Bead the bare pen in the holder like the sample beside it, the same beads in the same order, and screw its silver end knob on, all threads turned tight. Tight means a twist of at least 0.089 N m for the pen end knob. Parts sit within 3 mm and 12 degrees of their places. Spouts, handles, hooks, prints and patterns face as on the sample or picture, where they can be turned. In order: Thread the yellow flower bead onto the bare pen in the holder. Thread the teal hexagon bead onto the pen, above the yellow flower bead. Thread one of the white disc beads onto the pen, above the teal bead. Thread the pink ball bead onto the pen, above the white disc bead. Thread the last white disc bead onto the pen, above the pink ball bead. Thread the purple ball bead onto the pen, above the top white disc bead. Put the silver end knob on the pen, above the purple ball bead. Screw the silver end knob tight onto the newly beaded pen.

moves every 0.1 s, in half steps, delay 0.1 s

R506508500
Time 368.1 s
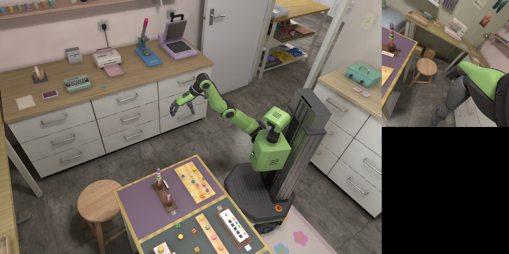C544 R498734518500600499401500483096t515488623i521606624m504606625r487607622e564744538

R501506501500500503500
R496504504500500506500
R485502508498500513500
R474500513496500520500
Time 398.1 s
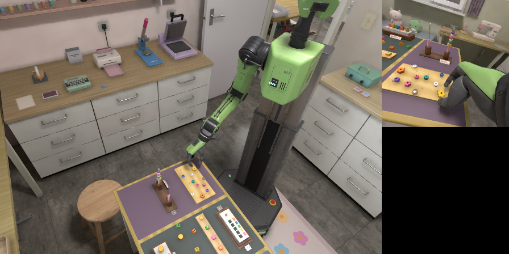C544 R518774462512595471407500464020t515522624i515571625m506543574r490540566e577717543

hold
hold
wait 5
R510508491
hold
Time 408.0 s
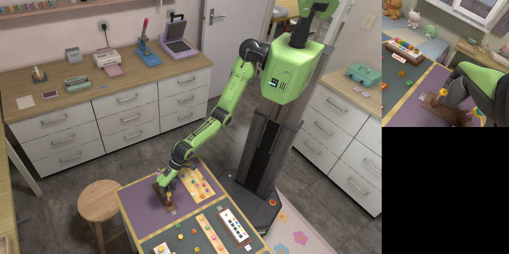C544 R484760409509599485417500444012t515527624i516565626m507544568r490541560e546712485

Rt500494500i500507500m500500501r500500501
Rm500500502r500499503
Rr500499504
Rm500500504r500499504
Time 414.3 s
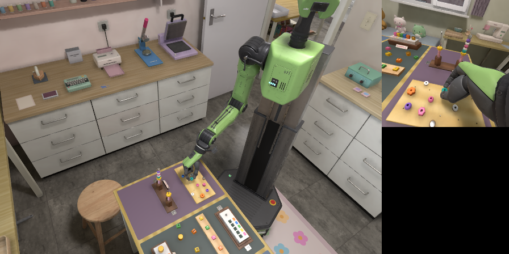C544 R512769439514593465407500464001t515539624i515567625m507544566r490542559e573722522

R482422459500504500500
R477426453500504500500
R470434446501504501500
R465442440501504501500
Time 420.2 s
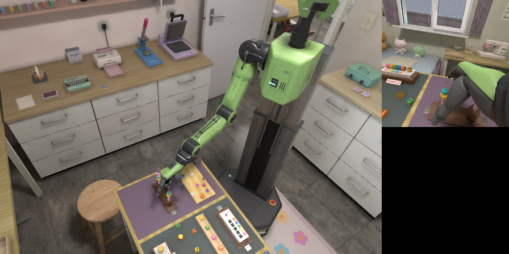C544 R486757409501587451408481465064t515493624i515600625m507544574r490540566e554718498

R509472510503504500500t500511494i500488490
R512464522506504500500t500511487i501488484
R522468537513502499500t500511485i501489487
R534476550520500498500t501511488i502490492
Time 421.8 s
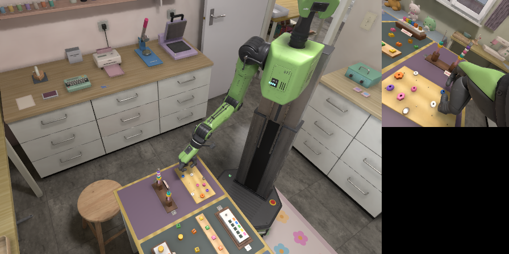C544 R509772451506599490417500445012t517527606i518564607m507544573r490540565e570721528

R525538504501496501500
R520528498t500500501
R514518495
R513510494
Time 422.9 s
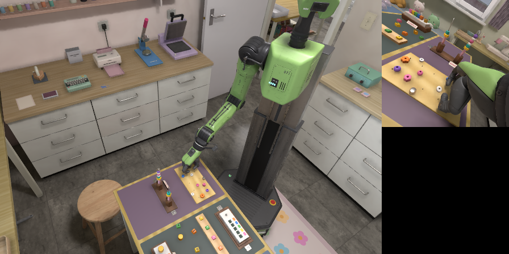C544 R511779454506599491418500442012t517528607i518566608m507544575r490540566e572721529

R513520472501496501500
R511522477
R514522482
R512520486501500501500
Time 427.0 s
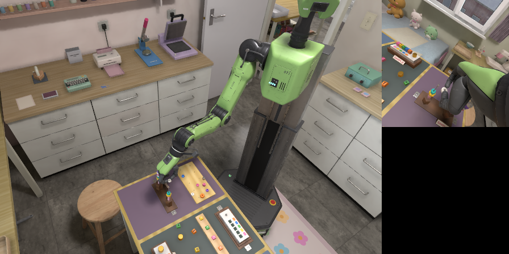C544 R484744415506599491419500441004t518533606i518558608m507544568r490542561e545713489

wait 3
R510506478501498501500
R510506469
R510506464500496500500
R509506462
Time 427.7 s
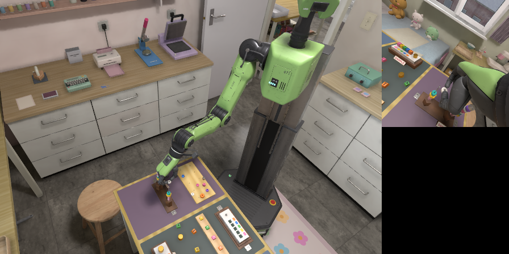C544 R484745412506599492420500439004t518533606i518558608m507544568r490542561e545712486

R509508468501498501500
R511510477501498501500
R511510482
R512512484
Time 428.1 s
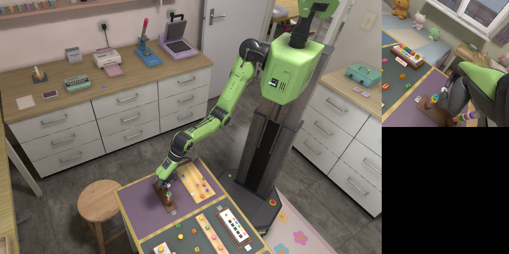C544 R484746409506599492422500438004t518533606i518558608m507544568r490542561e545711484

R511518485
R512524486
R512530486
R512536486
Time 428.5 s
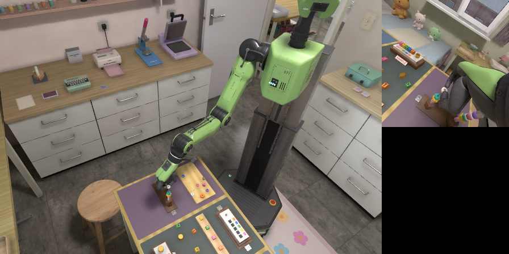C544 R484750409506599492422500438004t518533606i518558608m507544568r490542561e545711484

R512538486
R512538486
R512532486501500501500
R512526486
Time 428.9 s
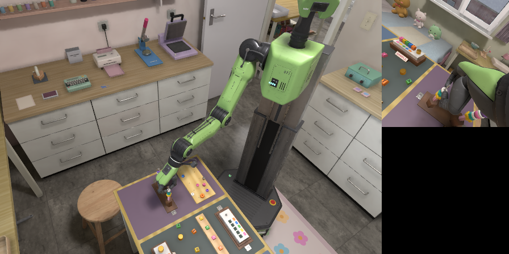C544 R484757409506599492422500438004t518533606i518558608m507544568r490542561e545711485

hold
R511508485
hold
hold
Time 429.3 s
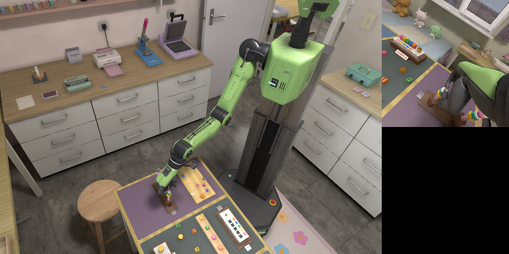C544 R484758409506599492422500438004t518533606i518558608m507544568r490542561e545711485

Rt499501500
Rt499498503i499501504
Rt500487513i497517515m500500502r500500501
Rt499471518i495537518r500499503
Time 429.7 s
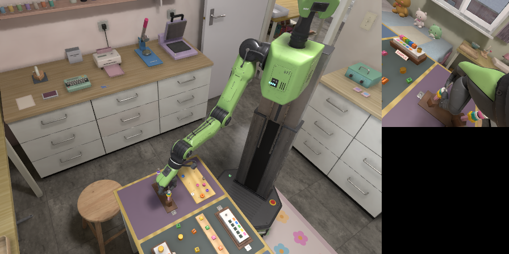C544 R484758409506599492422500438008t517530611i517562614m507544568r490542561e545711485

Rt497461513i498543510m499500506r500499504
Rt500470505r500499504
Rt499483498i502513497
Rt500493498m500500501r500500502
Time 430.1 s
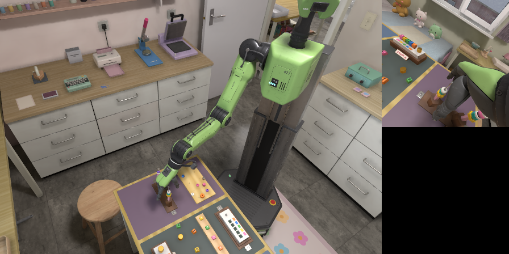C544 R484758409506599492422500438067t516491624i515604624m506544574r490540565e545711485

Rr500500501
Rt499500500i500499500
R510504491t500514501i500491501
R506502497501504501500t500517502i500488501
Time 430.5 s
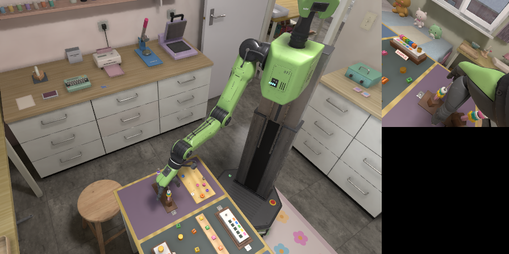C544 R484758409506599492422500438065t515492624i515599626m506544574r490540566e545712485

R508502509500508500500t500515501i500491500
R515504519500508500500t500512500
R528508526500508500500t500511500i500494499
R541512528499506499500t500512500i500491500
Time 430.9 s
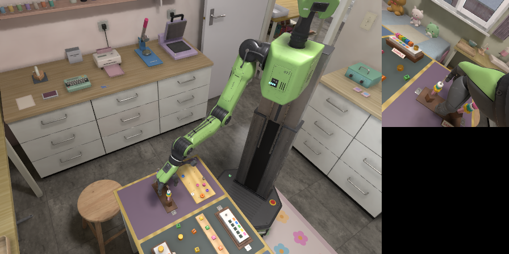C544 R485758416506599491419500442041t515510625i516589626m506544574r490540566e547714491

R551514527499504499500t500510500i500490500
R557518524499502499500t500509500i500490500
R561520520499502499500t500508500i500489500
R561522517499500499500t500508500i500488500
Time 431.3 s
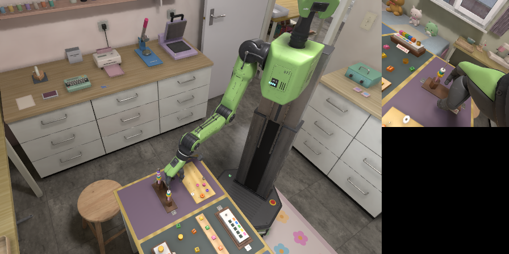C544 R494761424508599488418500443023t515522625i516576626m506544574r490540566e556719500

R560524516499498499500t500501499i500496499
R560526513499498499500t500507498i500491498m500500497r500500497
R560526513499496499500t500501499i500497499m500500501r500500499
R560528513500496500500t500505499i500493499m500500499r500500499
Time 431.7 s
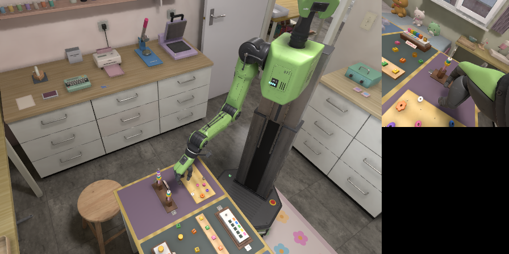C544 R505765430509599487419500441012t515528623i516566625m506544573r490540564e565721508

R560532513500496500500t500504499i500495499m500500497r500500497
R559532512500496500500i500495499m500500497
R555532507500496500500t500497501i500502501m500500502r500500502
R547528504t500501500i500499500m500500502r500500502
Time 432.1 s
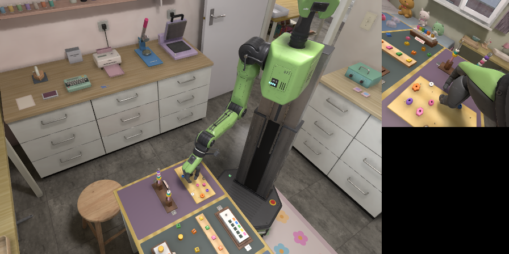C544 R515771435510599487421500438007t515531623i516562624m506543571r490540562e573722514

R537524499500498500500t500497501i499503501m500500503r500500503
R529518496t500504499i500496499m500500499r500500499
R520512493t500498501i499503501m500500501r500500501
R516508491t500498501m500500501r500500501
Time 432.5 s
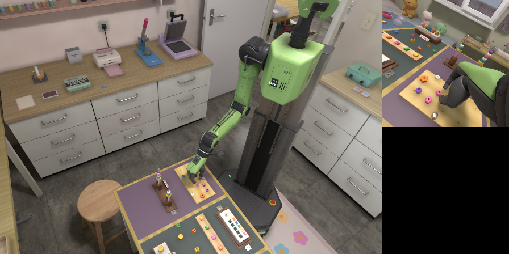C544 R519775437511598486422500437007t515531623i516562624m506543573r490540564e577722516

R515506489
Rr500500501
R511504488501500501500
hold
R511502488
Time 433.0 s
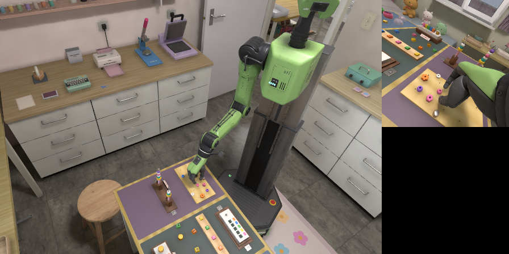C544 R519775437511598486422500437012t515527624i515566625m506543574r490540566e577722517

hold
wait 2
R511508482
R511512477500498500500
R510518475
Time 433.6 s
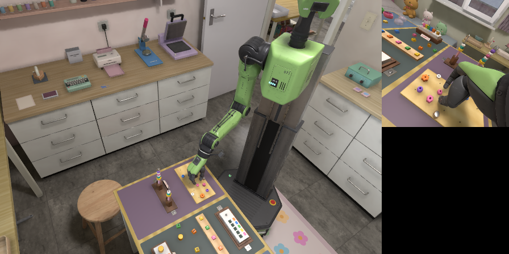C544 R519776436511598486423500436012t515527624i515566625m506543574r490540566e577722515

R510524478
R511522482
R511516488
R510510491501500501500
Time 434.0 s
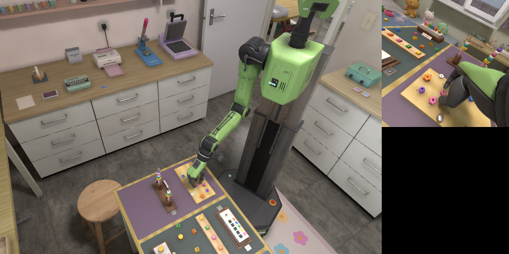C544 R519780435511598486423500436012t515527624i515566625m506543574r490540566e576722514

hold
hold
Rt500504500i500496500
Rt500505500i500495500
Rt500505500i501495500
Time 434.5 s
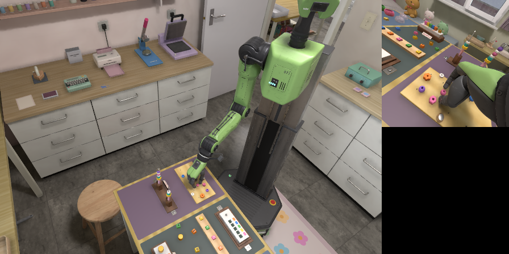C544 R519780435511598486423500436008t515530624i515563626m506543574r490540566e576722514

Rt500504500i501494500
R511504488t500504500i501495500
Rt500501500i500498500
Rt500505498i500495498m500500499r500500499
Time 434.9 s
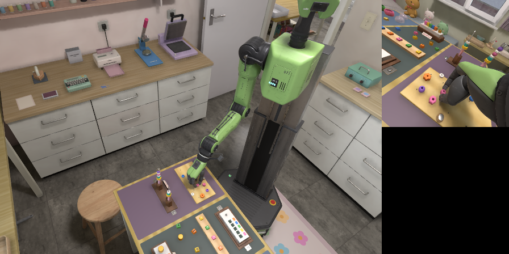C544 R519780435511598486423500436005t515532625i516560626m506543574r490540566e576722514

Rt501508497i501493497m500500497r500500497
Rt501509497i501492497
Rt501509498m500500497r500500497
Rt501508498m500500497r500500497
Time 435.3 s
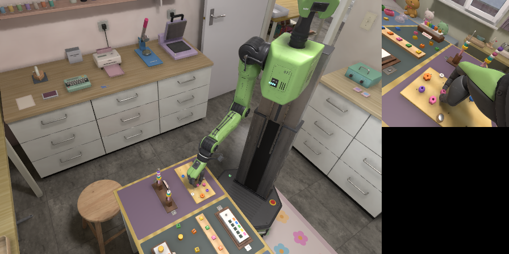C544 R519780435511598486423500436003t515533624i516559625m506543571r490540563e576722514

Rm500500497
Rm500500497r500500497
R512502489
R512492489m500500497r500501498
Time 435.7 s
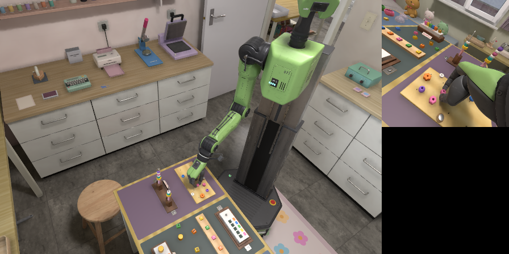C544 R519780435511598486423500436003t515533624i516559625m507544568r490540560e576722514

R511480488
R505460485
R501444483m500501498r500501499
R490428477501504501500
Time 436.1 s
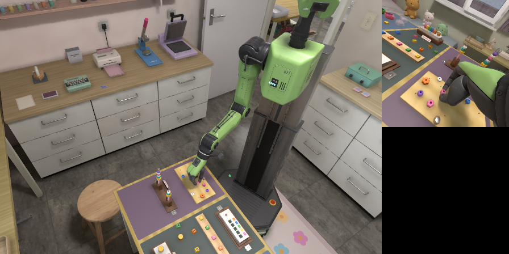C544 R518771434511598486423500436003t515533624i516559625m507544565r490541558e576722514

R482420471
R474420465501506499500
R467426460501508499500
R458434454501508501500
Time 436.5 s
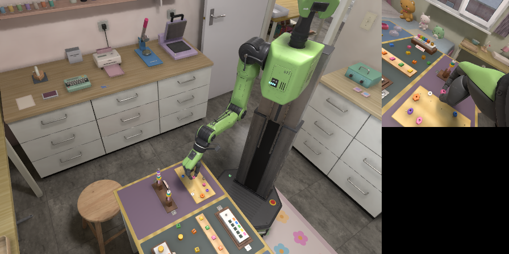C544 R510753429511598486421500439004t515533624i516559625m507545564r490542558e567722507

R452442449501508501500
R445454448501510501500
R440464446501512501500
R447478448500510500500
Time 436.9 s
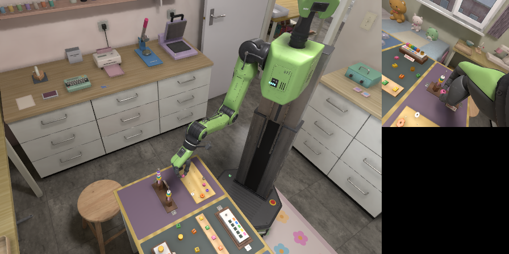C544 R496742421510599486417500445004t515533624i516559625m507545564r490542558e554718496

R457490452501508501500
R472498463
R485502471500504503500
R496504477
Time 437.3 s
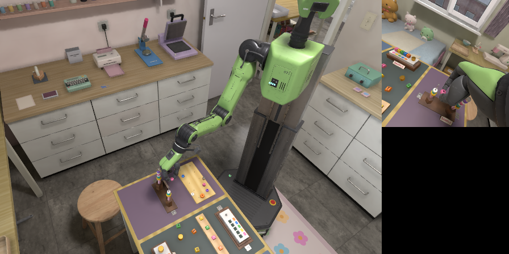C544 R486740415509599486414500448004t515533624i516559625m507545564r490542558e546714490

R505504482
R509504483
hold
hold
hold
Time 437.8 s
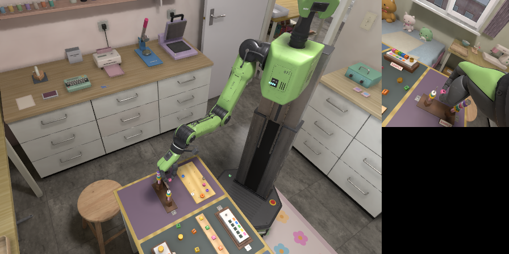C544 R485740415509599485414500448004t515533624i516559625m507545564r490542558e546713489

hold
R510506478
R509506468500498500500
R509506462
R509508462501496501500
R507510466
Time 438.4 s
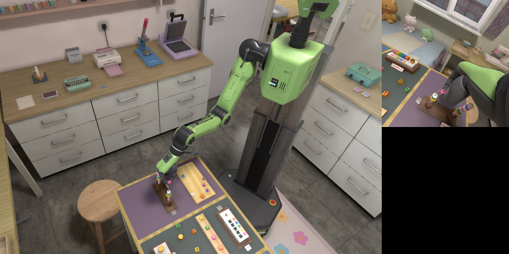C544 R485741411509598485415500447004t515533624i516559625m507545564r490542558e545712486

R508510474
R512512481
R512514484501500501500
R512518486
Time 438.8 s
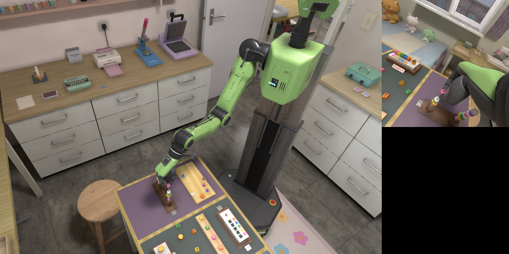C544 R484742409509598485416500446004t515533624i516559625m507545564r490542558e545711485

R512520486
R512526486
R512530486
R512534486
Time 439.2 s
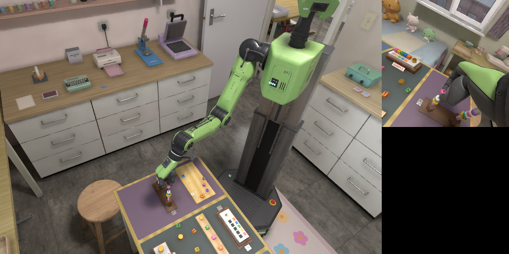C544 R484746409509599485416500445004t515533624i516559625m507545564r490542558e545712485

R514532485
R514528485
R512522486
R511514485501500501500
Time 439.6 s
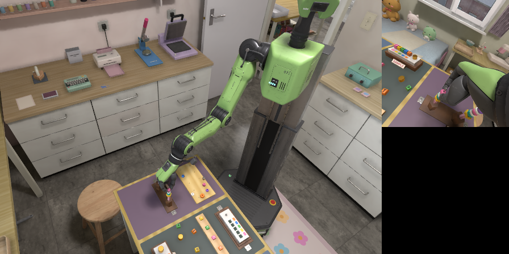C544 R484752409509598485416500445004t515533624i516559625m507545564r490542558e546712486

hold
hold
hold
Rt501507498i501495499
Rt500496501i499508502m500499501
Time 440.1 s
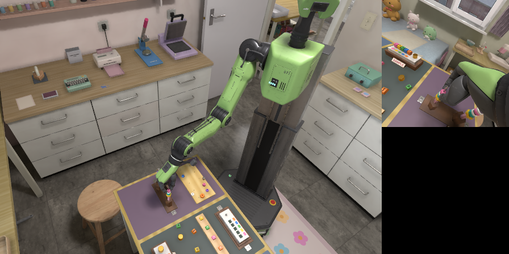C544 R484752409509599485417500445004t515533624i516559625m507545564r490542558e546712485

Rt500481503i499524503m500499505r500499502
Rt499464501i499532501m500500505r500499505
Rt500460498i499535497m500500504r500498507
Ri500525495m500500506r500499506
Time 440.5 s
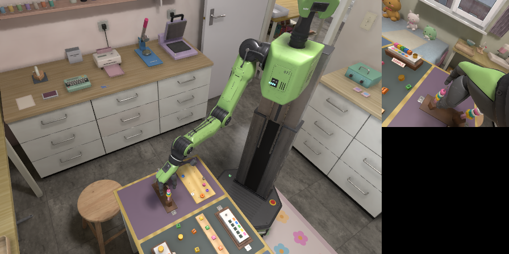C544 R484753409509599486417500445050t515502626i514591627m507544569r490541562e546712485

Rt501485497
Ri501506498
hold
R511504488t499504501i500489502
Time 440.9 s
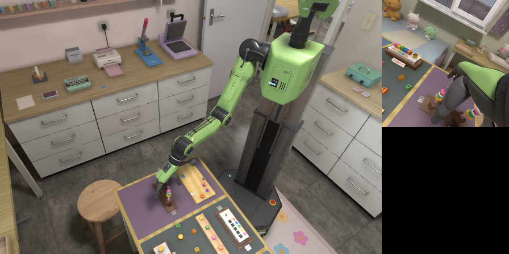C544 R484753409509599486417500445072t516488623i515605623m507544574r490540566e546712485

R507504493500504500500t499511501i500481497
R507504499500506500500t500514501i500483495
R510504508499510499500t500512498i500487486
R514506512496512498500t500510493i501489486
